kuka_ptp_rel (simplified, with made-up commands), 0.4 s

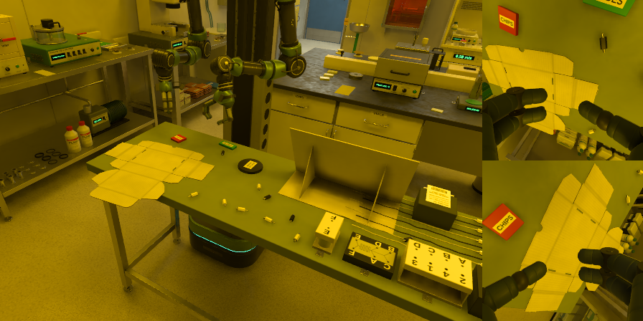R joints -10 -20 120 -6 -108 -35, 368 -147 1014, 37 35 -86, 63 59 51, 34, tips 0 -26 129, 12 25 130, -12 25 130. L joints -35 -21 122 -25 -103 -50, 343 77 1020, 29 -30 -91, -5 94 -33, 34, tips 0 26 130, 12 -25 130, -12 -25 130. Torso joints 842. Base. Camera 1405 783 1608, -75 -40 -52, -49 87 4

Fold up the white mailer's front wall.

R: PTP_REL {A1 -0.07, A2 0.02, A3 -0.01, A4 -0.01, A5 -0.02, A6 0.07}
R: GRIP(34.2)
L: PTP_REL {A1 0.12, A2 -0.11, A3 0.17, A4 0.01, A5 0.00, A6 -0.13}
L: GRIP(33.7)
SET_base({forward 6.1, left -16.3, turn_left -0.62})
